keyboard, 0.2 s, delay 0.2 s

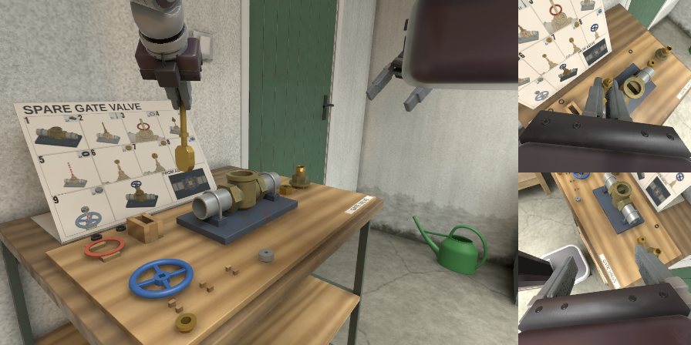R 300 11 709, -64 73 -22, -51 -20 83, 94. L -147 20 590, -3 70 72, 100 1 3, 11. Base. Camera 297, 0 26 96, 100 -2 0

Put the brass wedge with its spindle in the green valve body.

L> d37 f4 w22 x11
